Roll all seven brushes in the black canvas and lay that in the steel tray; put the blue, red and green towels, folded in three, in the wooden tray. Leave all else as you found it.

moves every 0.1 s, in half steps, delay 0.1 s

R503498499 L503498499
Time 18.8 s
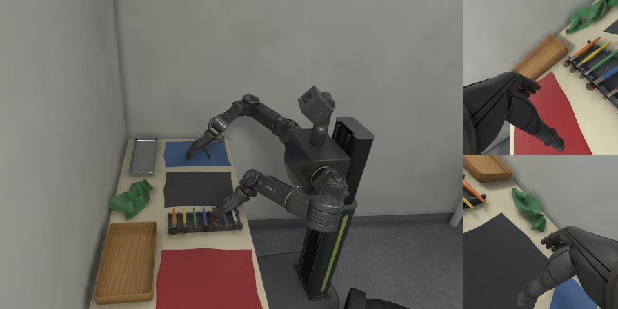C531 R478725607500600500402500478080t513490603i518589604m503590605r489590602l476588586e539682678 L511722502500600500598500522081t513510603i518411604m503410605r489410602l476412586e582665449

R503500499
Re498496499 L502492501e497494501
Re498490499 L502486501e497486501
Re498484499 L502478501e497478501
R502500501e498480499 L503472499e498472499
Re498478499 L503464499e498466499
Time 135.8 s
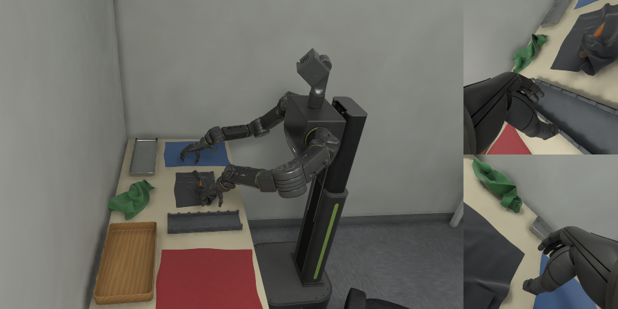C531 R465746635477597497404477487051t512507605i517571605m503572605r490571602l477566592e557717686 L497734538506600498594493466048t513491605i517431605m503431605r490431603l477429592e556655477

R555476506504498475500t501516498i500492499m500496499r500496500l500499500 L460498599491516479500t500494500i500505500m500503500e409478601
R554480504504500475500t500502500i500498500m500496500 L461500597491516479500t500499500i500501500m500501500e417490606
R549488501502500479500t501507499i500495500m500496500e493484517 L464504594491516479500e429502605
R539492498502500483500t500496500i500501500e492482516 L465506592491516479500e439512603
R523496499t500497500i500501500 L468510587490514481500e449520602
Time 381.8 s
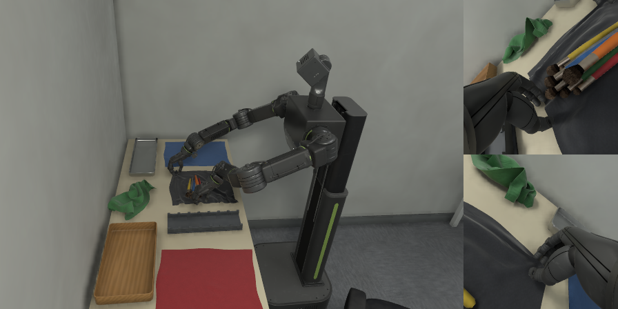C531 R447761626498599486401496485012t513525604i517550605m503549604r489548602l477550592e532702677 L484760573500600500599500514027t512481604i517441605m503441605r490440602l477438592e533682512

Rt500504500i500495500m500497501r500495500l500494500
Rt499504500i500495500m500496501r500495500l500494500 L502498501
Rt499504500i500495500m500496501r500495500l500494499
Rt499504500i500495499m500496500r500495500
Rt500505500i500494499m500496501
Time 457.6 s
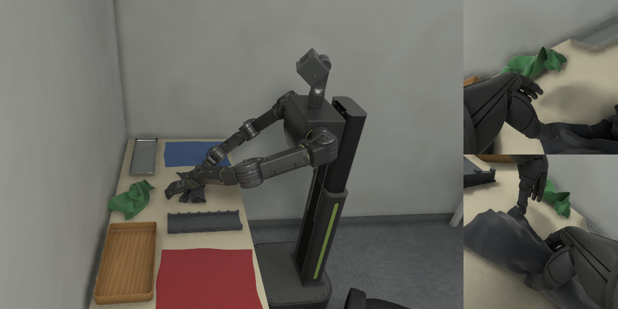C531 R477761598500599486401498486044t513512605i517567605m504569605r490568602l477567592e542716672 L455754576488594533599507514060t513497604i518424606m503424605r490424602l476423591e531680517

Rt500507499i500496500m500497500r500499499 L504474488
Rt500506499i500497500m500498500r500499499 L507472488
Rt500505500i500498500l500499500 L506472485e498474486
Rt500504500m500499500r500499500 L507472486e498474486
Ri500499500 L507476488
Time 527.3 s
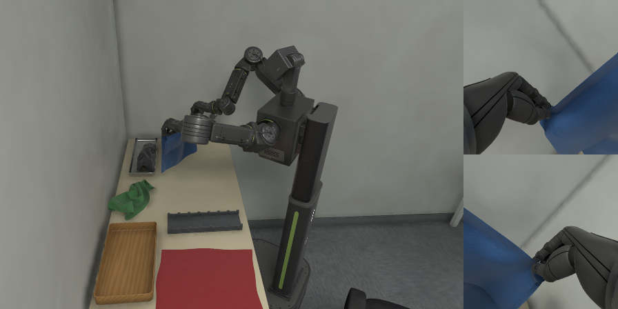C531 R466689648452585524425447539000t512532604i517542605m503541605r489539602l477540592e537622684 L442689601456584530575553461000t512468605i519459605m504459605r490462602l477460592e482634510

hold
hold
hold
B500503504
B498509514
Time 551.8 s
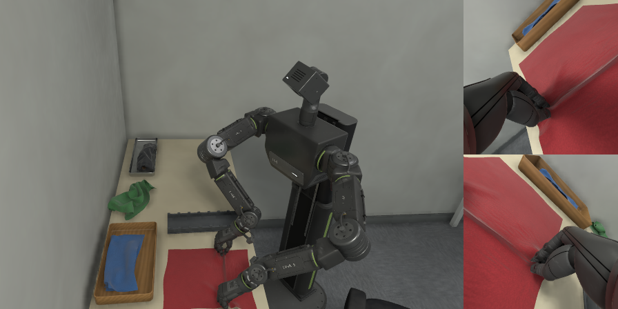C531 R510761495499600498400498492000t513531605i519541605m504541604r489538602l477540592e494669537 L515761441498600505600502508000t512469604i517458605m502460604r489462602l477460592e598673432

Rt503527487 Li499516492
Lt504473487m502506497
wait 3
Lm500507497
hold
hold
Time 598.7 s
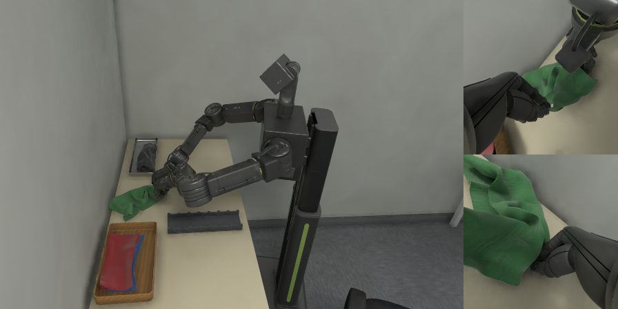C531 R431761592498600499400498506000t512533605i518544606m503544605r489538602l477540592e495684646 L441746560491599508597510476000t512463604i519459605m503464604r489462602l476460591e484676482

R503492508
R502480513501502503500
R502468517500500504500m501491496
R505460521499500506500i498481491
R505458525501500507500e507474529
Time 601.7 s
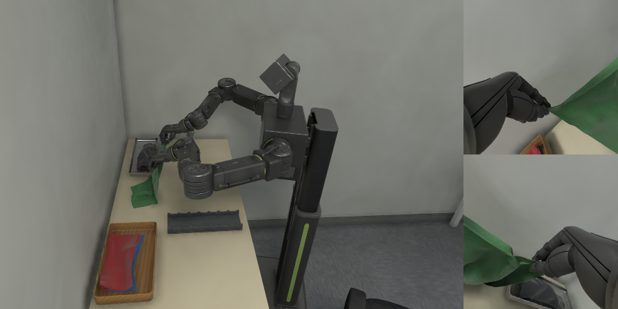C531 R437704605463593501407463508000t512534605i518544606m502544606r489538603l477540592e508659670 L433704554464593509593537492000t512463604i519459605m503464604r489462602l476460591e487661474

R503496499
hold
hold
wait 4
R503494504501500503500 L502494496
R503488506 L503488495
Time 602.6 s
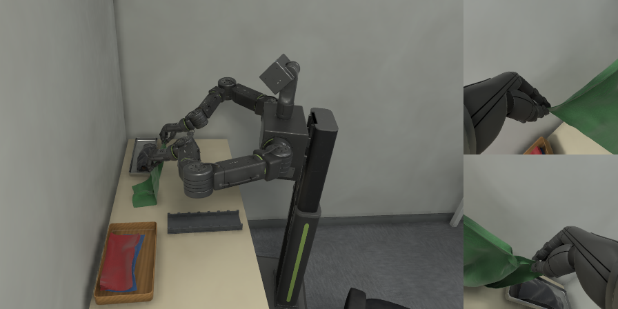C531 R437703605463593502407463508000t512534605i518544606m502544606r489538603l477540592e508658671 L433704553463593509592538493000t512463604i519459605m503464604r489462602l476460591e487660474

R504484509 L502484492499500502500
R505484507499500502500 L502484492
R503484508 L500484491501500503500
R503486508501500503500 L502486492
R502490505 L501490494
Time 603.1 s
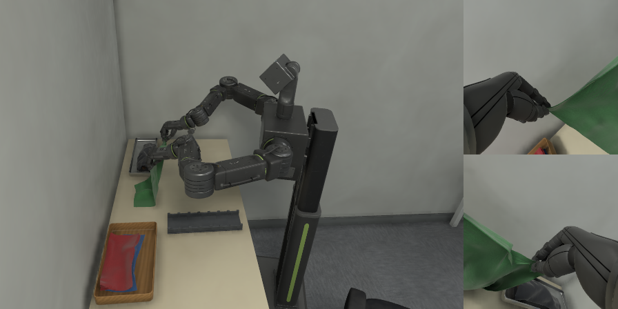C531 R438700607462592501408462508000t512534605i518544606m502544606r489538603l477540592e509657672 L433701552462592509592539493000t512463604i519459605m503464604r489462602l476460591e487658473

L502494496
hold
hold
R503498499
hold
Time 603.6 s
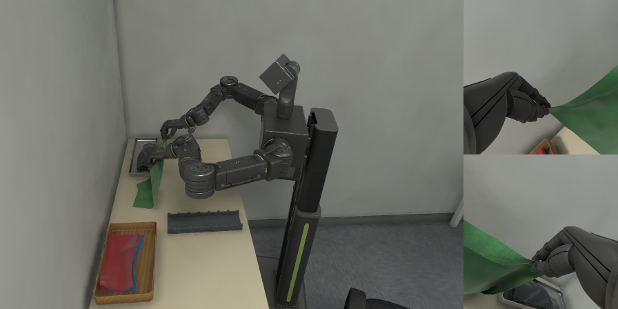C531 R438700607461592502408461508000t512534605i518544606m502544606r489538603l477540592e510657673 L433700551462592509592539493000t512463604i519459605m503464604r489462602l476460591e488658472

hold
hold
hold
hold
hold
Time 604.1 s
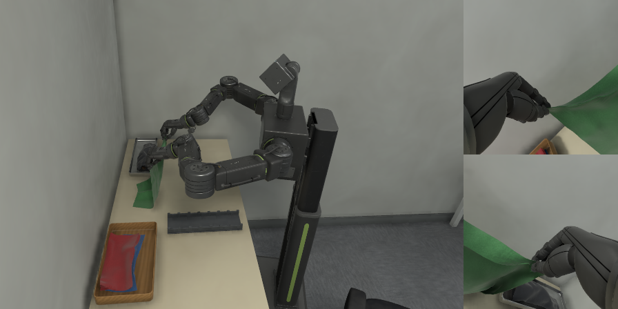C531 R438699607461592502408461508000t512534605i518544606m502544606r489538603l477540592e510657673 L433700551462592509592539493000t512463604i519459605m503464604r489462602l476460591e488658472

hold
R503482499499500502500 L503484499501500503500
R502466501500500504500 L504466497500500504500
R502448501501500507500 L503448495501500507500
R504438500501500507500e505472503 L503436495500500509500e507470495
R504432500500500509500e506468501 L503432495500500509500e508466493
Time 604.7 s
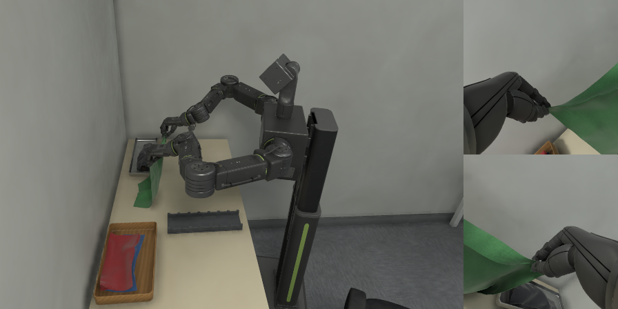C531 R438695607459591502409459508000t512534605i518544606m502544606r489538603l477540592e510655673 L433695551460591509591541493000t512463604i519459605m503464604r489462602l476460591e489657471

R504430500500500509500 L503430495500500509500
R502430501500500509500 L503430495501500507500
R503430499503500508500 L503430495501500507500e510462494
R503432495503500508500 L503432490500500509500e514450494
R504434488501500507500e500460491 L503434486502500510500e519454490
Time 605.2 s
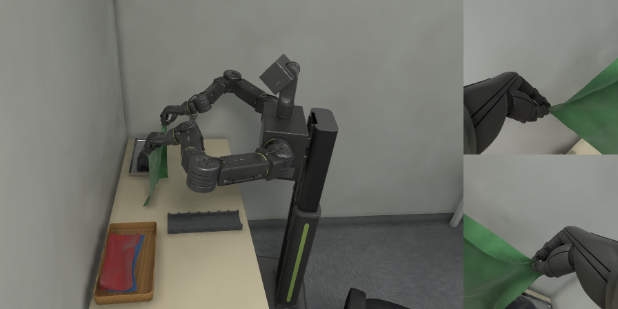C531 R438680608453588502412453508000t512534605i518544606m502544606r489538603l477540592e512649674 L433680550454589509588546493000t512463604i519459605m503464604r489462602l476460591e491649470

R503438481501500507500e498452483 L503438477501500507500
R502442474501500507500e496444478 L503442472501500507500
R503448468501500507500e494442472 L504448466
R503452463e493442467 L503452463502500505500
R504454462500500504500e494442463 L503454461502500505500
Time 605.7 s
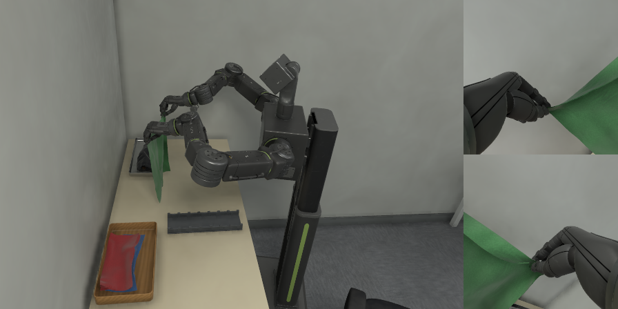C531 R438666603449586503414449507000t512534605i518544606m502544606r489538603l477540592e512638670 L433666545449586509586551493000t512463604i519459605m503464604r489462602l476460591e495642465

R504454462500500504500e495442461 L503456461
R504458466500500504500e501444464 L502460465500500504500
R504464471500500504500e503450468 L503466472
Re503468477 L505478482
R504490493
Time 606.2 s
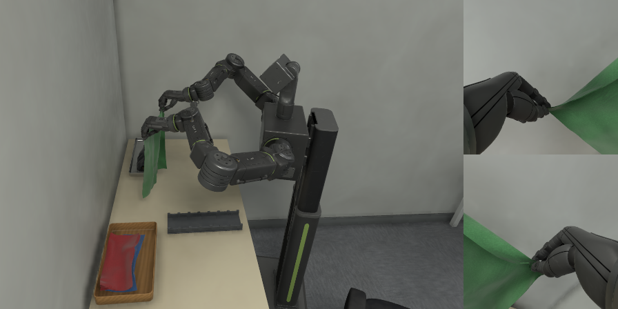C531 R438657595446584503416446507000t512534605i518544606m502544606r489538603l477540592e512625662 L433657537447584510584554493000t512463604i519459605m503464604r489462602l476460591e501640459

L503496499
hold
hold
hold
hold
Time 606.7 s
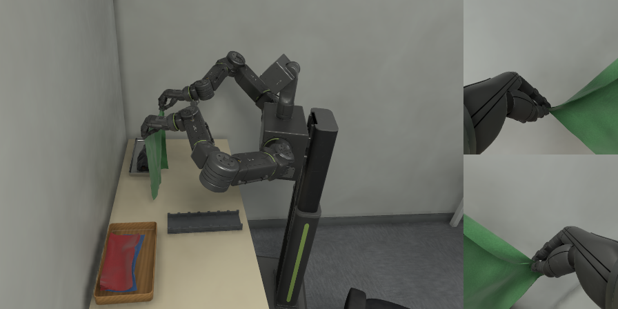C531 R438656594446584503416446507000t512534605i518544606m502544606r489538603l477540592e512623661 L433656536447584510584554493000t512463604i519459605m503464604r489462602l476460591e502640459

hold
hold
hold
hold
hold
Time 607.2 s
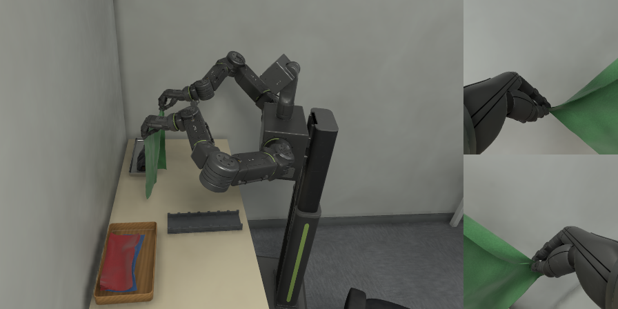C531 R438656594446584503416446507000t512534605i518544606m502544606r489538603l477540592e512623661 L433656536447584510584554493000t512463604i519459605m503464604r489462602l476460591e502640459

hold
hold
hold
hold
hold
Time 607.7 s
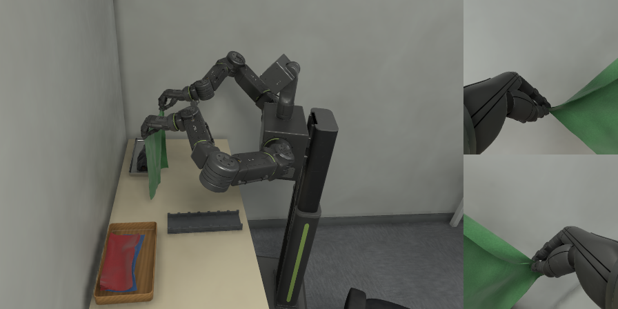C531 R438656594446584503416446507000t512534605i518544606m502544606r489538603l477540592e512623661 L433656536447584510584554493000t512463604i519459605m503464604r489462602l476460591e502640459

hold
hold
hold
hold
hold
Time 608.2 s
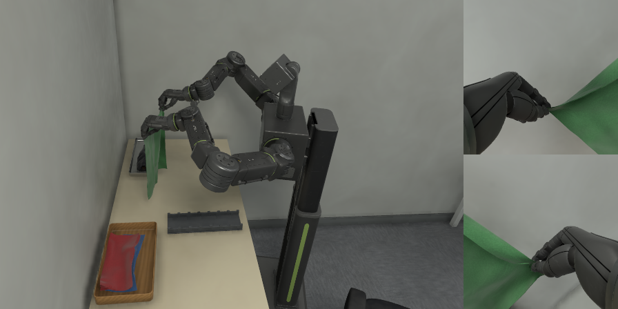C531 R438656594446584503416446507000t512534605i518544606m502544606r489538603l477540592e512623661 L433656536447584510584554493000t512463604i519459605m503464604r489462602l476460591e502640459

hold
hold
hold
hold
hold
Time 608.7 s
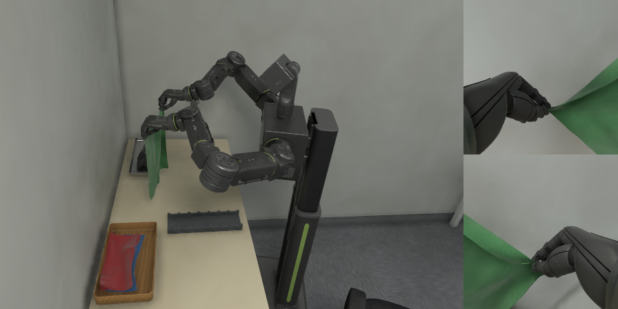C531 R438656594446584503416446507000t512534605i518544606m502544606r489538603l477540592e512623661 L433656536447584510584554493000t512463604i519459605m503464604r489462602l476460591e502640459

hold
hold
hold
hold
hold
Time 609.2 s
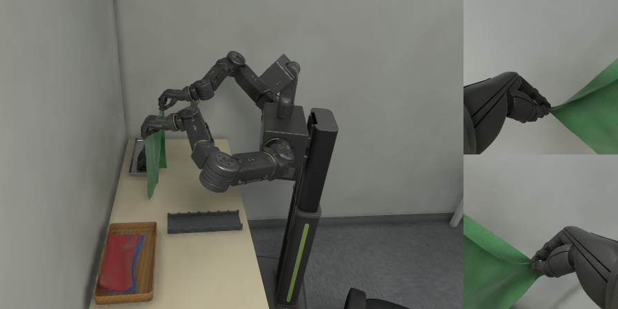C531 R438656594446584503416446507000t512534605i518544606m502544606r489538603l477540592e512623661 L433656536447584510584554493000t512463604i519459605m503464604r489462602l476460591e502640459

hold
hold
hold
hold
hold
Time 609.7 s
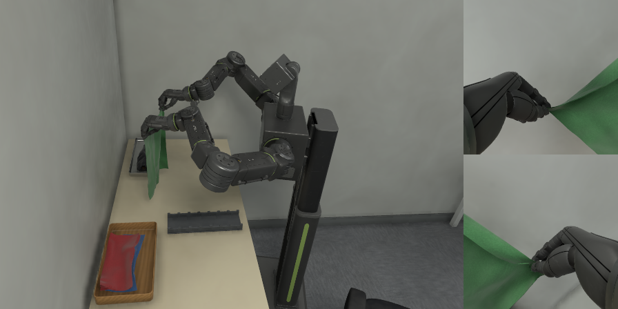C531 R438656594446584503416446507000t512534605i518544606m502544606r489538603l477540592e512623661 L433656536447584510584554493000t512463604i519459605m503464604r489462602l476460591e502640459

hold
hold
hold
hold
hold
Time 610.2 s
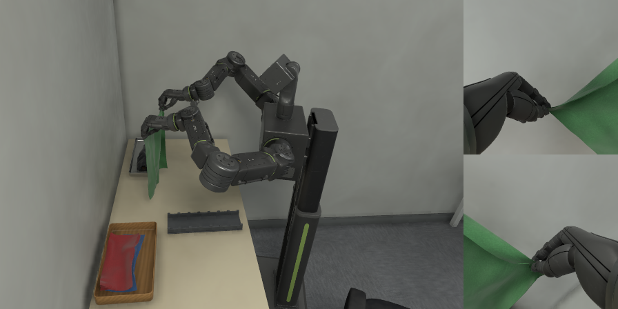C531 R438656594446584503416446507000t512534605i518544606m502544606r489538603l477540592e512623661 L433656536447584510584554493000t512463604i519459605m503464604r489462602l476460591e502640459

hold
B499507507
B497521521
R502498492 B494535536
B491545546
B490550551
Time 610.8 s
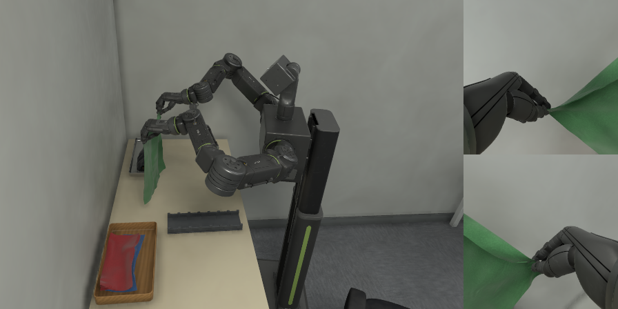C531 R437656581446584499416446503000t512534605i518544606m502544606r489538603l477540592e507623649 L435656522446584506584554497000t512463604i519459605m503464604r489462602l476460591e509640446

B491549549
B493541542
B495529530
B497514514
hold
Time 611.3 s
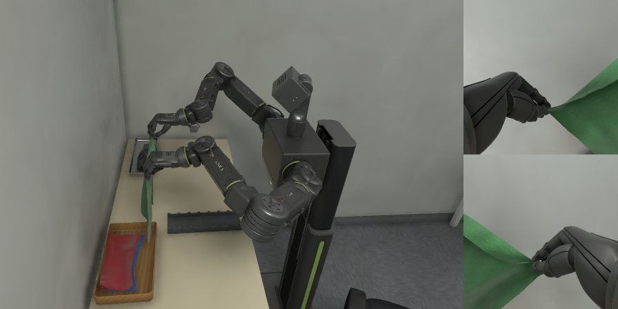C531 R440656530446584491417446488000t512534605i518544606m502544606r489538603l477540592e498624614 L448656472445584499583554512000t512463604i519459605m503464604r489462602l476460591e532640414

hold
hold
hold
hold
hold
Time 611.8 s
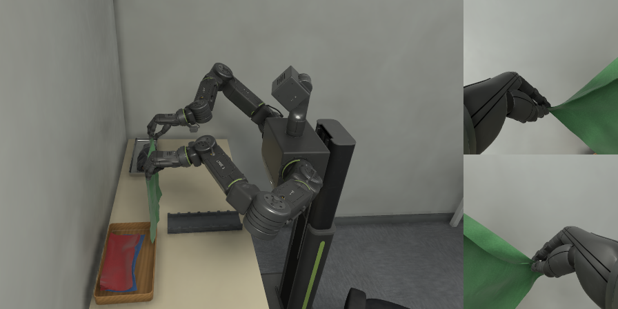C531 R440656532446584490417446489000t512534605i518544606m502544606r489538603l477540592e497623613 L448656474446584498583554512000t512462604i519458605m503464604r489462602l476460591e533640413

hold
hold
hold
hold
hold
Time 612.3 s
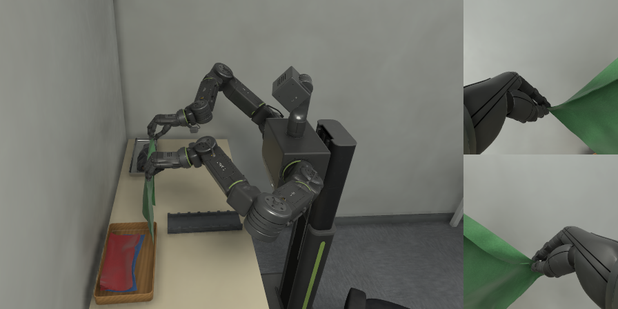C531 R440656531446584491417446488000t512534605i518544606m502544606r489538603l477540592e497623612 L448656473446584498583554512000t512462604i519458605m503464604r489462602l476460591e533640413

hold
hold
hold
hold
hold
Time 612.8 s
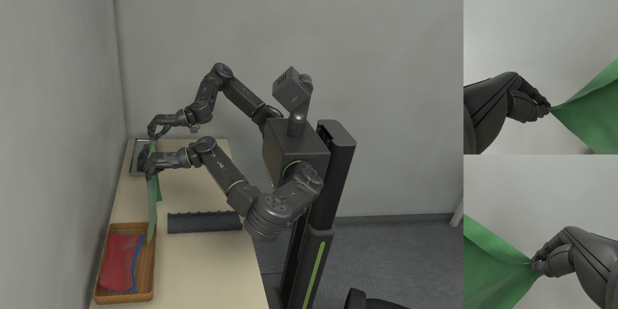C531 R440656531446584491417446488000t512534605i518544606m502544606r489538603l477540592e497623613 L448656473446584498583554512000t512462604i519458605m503464604r489462602l476460591e533640413

hold
hold
hold
hold
hold
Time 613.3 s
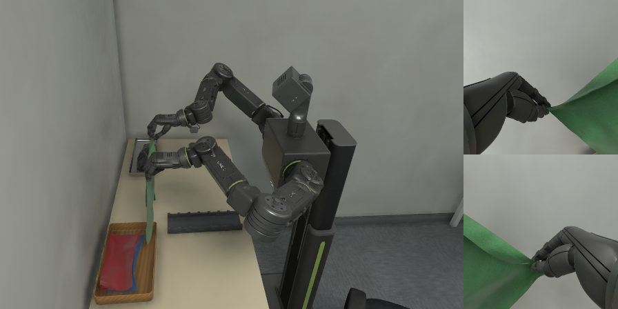C531 R440656531446584491417446488000t512534605i518544606m502544606r489538603l477540592e497623613 L448656473446584498583554512000t512462604i519458605m503464604r489462602l476460591e533640413

hold
hold
hold
hold
hold
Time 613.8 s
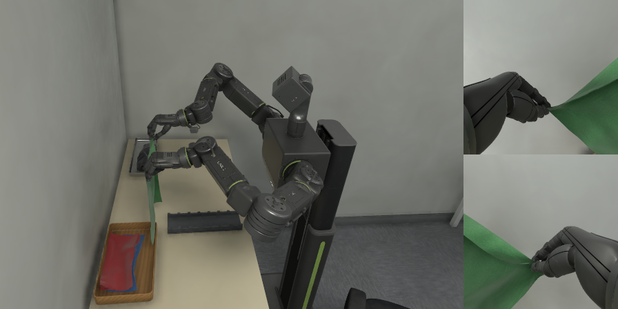C531 R440656531446584491417446488000t512534605i518544606m502544606r489538603l477540592e497623613 L448656473446584498583554512000t512462604i519458605m503464604r489462602l476460591e533640413

hold
hold
hold
hold
hold
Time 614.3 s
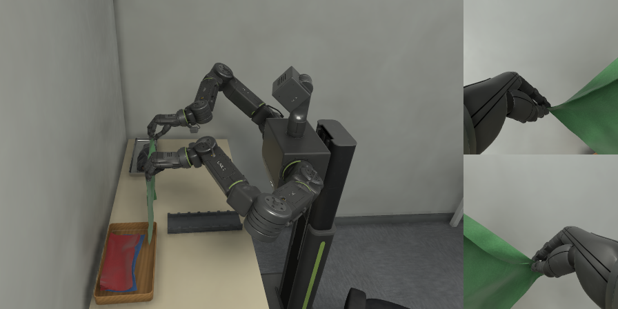C531 R440656531446584491417446488000t512534605i518544606m502544606r489538603l477540592e497623613 L448656473446584498583554512000t512462604i519458605m503464604r489462602l476460591e533640413

hold
hold
hold
hold
hold
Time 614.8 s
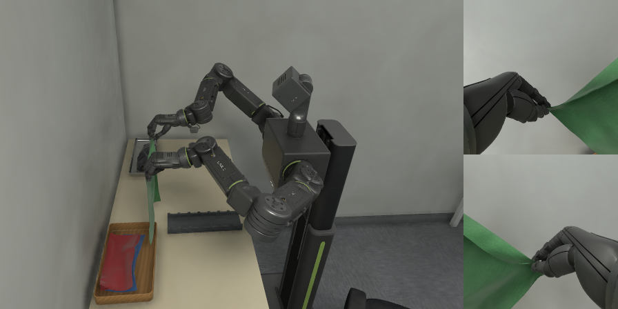C531 R440656531446584491417446488000t512534605i518544606m502544606r489538603l477540592e497623613 L448656473446584498583554512000t512462604i519458605m503464604r489462602l476460591e533640413

hold
hold
hold
hold
hold
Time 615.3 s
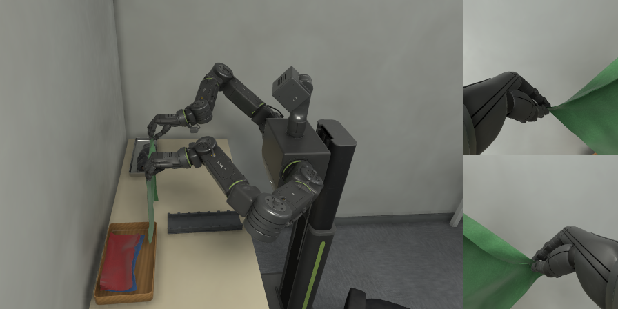C531 R440656531446584491417446488000t512534605i518544606m502544606r489538603l477540592e497623613 L448656473446584498583554512000t512462604i519458605m503464604r489462602l476460591e533640413

hold
R496500491 L496500491
R490500481e495488475 L490500481
R485500472e496478464 L485500472
R484500469e495480461 L484500467
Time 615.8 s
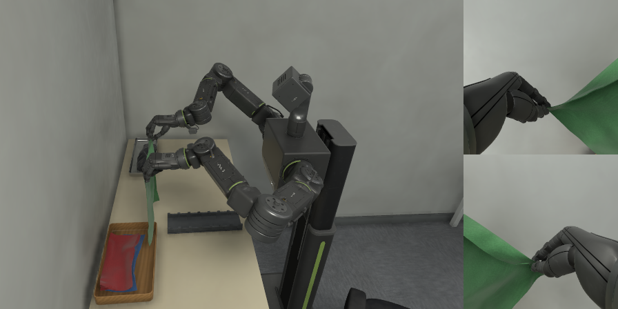C531 R438656529446584491417446488000t512534605i518544606m502544606r489538603l477540592e497623611 L447656471446584498583554512000t512462604i519458605m503464604r489462602l476460591e534641413

R484500469 L483500464
R482500470 L482500466
R482500470 L483500468
R482500470 L483500468
R483500468 L483500468
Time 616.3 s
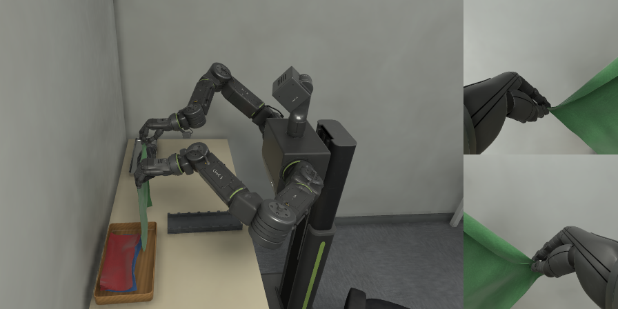C531 R434656522447584491417446488000t512534605i518544606m502544606r489538603l477540592e495620603 L442657463446584498583554512000t512462604i519458605m503464604r489462602l476460591e536643411

R482500470 L481498467499500502500
R482500470 L481498467
R482500470 L483500468
R482500470 L483500468
R484502471e491502461 L483500468
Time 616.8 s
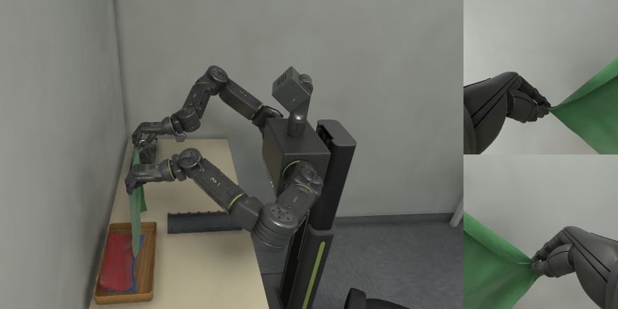C531 R429657514447584491417446488000t512534605i518544606m502544606r489538603l477540592e492622595 L438657455445584498583554512000t512462604i519458605m503464604r489462602l476460591e537644409

R484500474 L484500469
R487500477 L487500473
R492498485 L492498485
hold
hold
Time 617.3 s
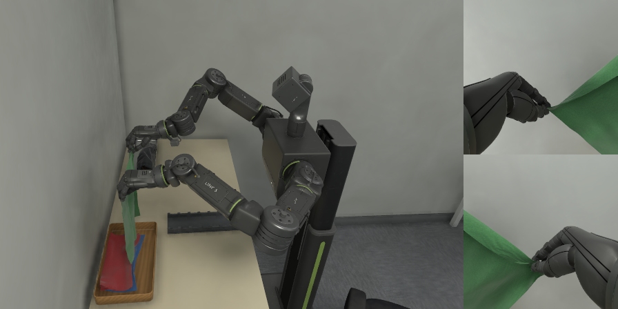C531 R426657508447584491417446488000t512534605i518545606m502544606r489538603l477540592e491622589 L434657449445584498583554512000t512462604i519458605m503464604r489462602l476460591e538646409

hold
hold
hold
R502500505
hold
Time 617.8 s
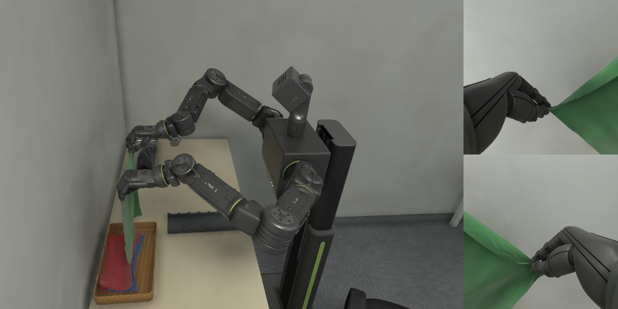C531 R426657508446584491417446488000t512534605i518545606m502544606r489538603l477540592e491622588 L434657449445584498583555512000t512462604i519458605m503464604r489462602l476460591e538646409

R502498505
hold
hold
hold
hold
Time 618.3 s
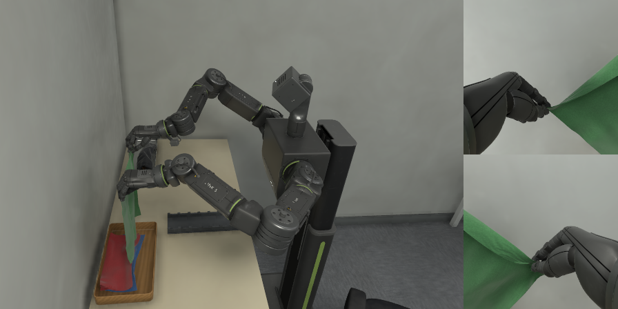C531 R426657509446584491417446488000t512534605i518545606m502544606r489538603l477540592e491622589 L434657449445584498583555512000t512462604i519458605m503464604r489462602l476460591e538646409

hold
hold
hold
hold
hold
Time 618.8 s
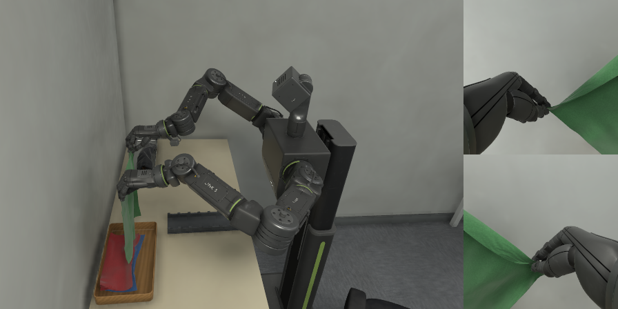C531 R426657509446584491417446488000t512534605i518545606m502544606r489538603l477540592e491622589 L434657449445584498583555512000t512462604i519458605m503464604r489462602l476460591e538646409

hold
hold
hold
hold
hold
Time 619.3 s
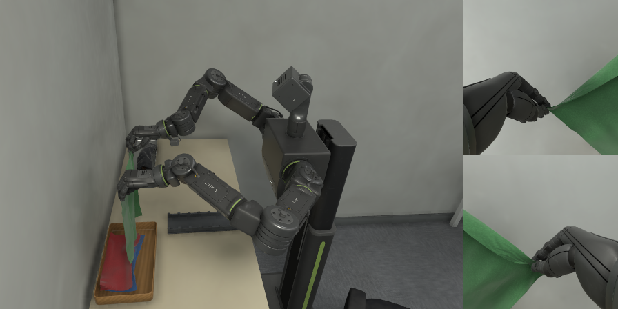C531 R426657509446584491417446488000t512534605i518545606m502544606r489538603l477540592e491622589 L434657449445584498583555512000t512462604i519458605m503464604r489462602l476460591e538646409

hold
hold
hold
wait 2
R501508503 L502504501
R500516500 L500510500
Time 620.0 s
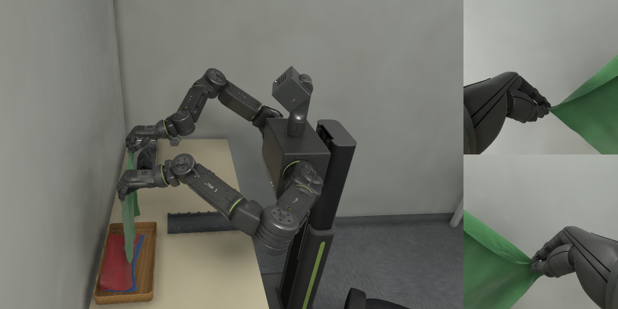C531 R426657509446584491417446488000t512534605i518545606m502544606r489538603l477540592e491622589 L434657449445584498583555512000t512462604i519458605m503464604r489462602l476460591e538646409

R498524499501500498500 L498514499501500498500
R497524496 L498516499
R496524498499500497500 L496516498499500497500
R496522500 L496518498499500497500
R493522501499500497500 L494518499e494498503
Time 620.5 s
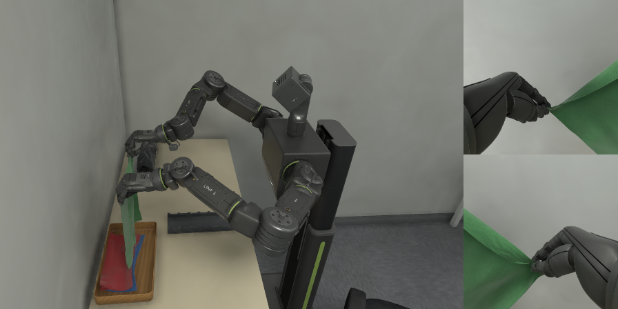C531 R425662508447585491416447488000t512534605i518545606m502544606r489538603l477540592e489625587 L433660449446584498584554512000t512462604i519458605m503464604r489462602l476460591e538647408

R491522500 L491520500501500498500
R488522501 L488520501
R488522501501500498500 L488520501
R487524502e494512490 L488522501499500497500
R486524502 L487522500
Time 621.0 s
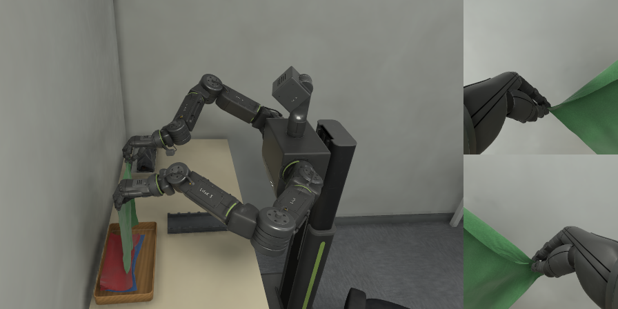C531 R423667507449585491415448488000t512534605i518545606m502544606r489538603l477540592e487628586 L431665448447585498584552512000t512462604i519458605m503464604r489462602l476460591e537647409

R484526501501500498500 L484526501
R482528500499500497500 L480528499501500498500
R478530500499500497500 L478530500501500498500
R476530499499500497500 L476530499500500496500
R475532500500500496500 L476530499
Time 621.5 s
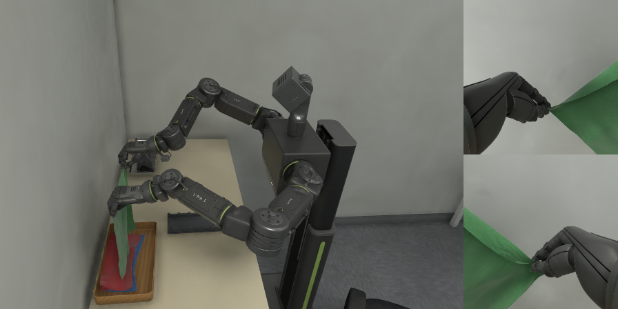C531 R418673507450586491415449488000t512534605i518545606m502544606r489538603l477540592e486631584 L427672448449586499585551512000t512462604i519458605m503464604r489462602l476460591e533649410

R478532500 L478532500500500496500
R478532500 L478532500
R476530499501500498500e492520480 L476530499
R475532500502500496500 L476530499499500497500
R476532499 L476530499500500496500
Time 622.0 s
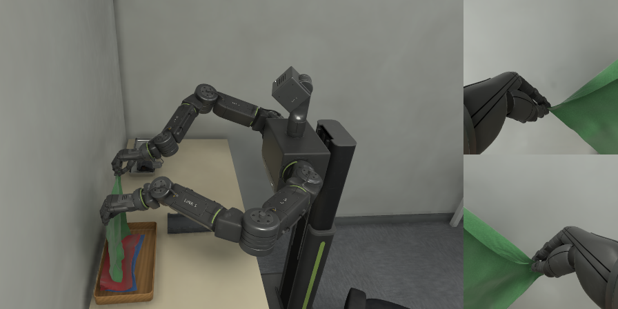C531 R412681506452588492413452488000t512534605i518545606m502544606r489538603l477540592e484637581 L421679447452587499587548512000t512462604i519458605m503464604r489462602l476460591e529652413

R478532500499500497500 L476532499
R477532501499500497500 L476532499501500498500
R475530500499500497500 L476532499501500498500e477506517
R476532499500500496500 L478530500500500496500
R478530500 L479528498
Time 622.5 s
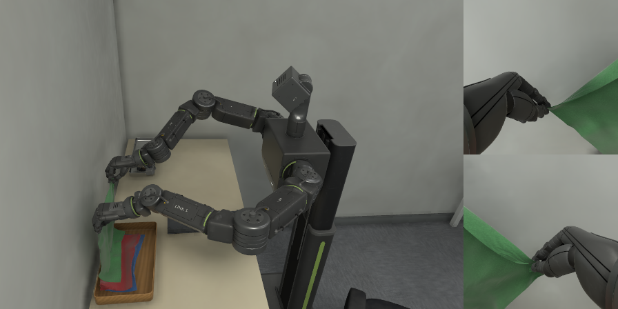C531 R407689505455589492412454488000t512534605i518545606m502544606r489538603l477540592e482642577 L415687446454589499588546512000t512462604i519458605m503464604r489462602l476460591e524654416

R481526501 L482524500
R490516502 L488516501
R496506503500500500500
hold
L504498502
